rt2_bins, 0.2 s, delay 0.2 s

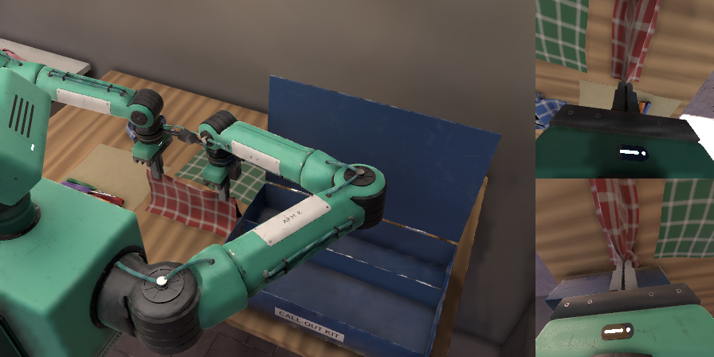R 530 -83 109, 0 0 -100, 100 4 0, 3. L 524 112 112, 0 0 -100, -100 -4 0, 2. Base. Camera -251 -568 1041, 65 30 -69, 43 -90 1

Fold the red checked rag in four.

0 140 128 136 127 126 124 245 142 128 136 128 129 125 244 128 128 128
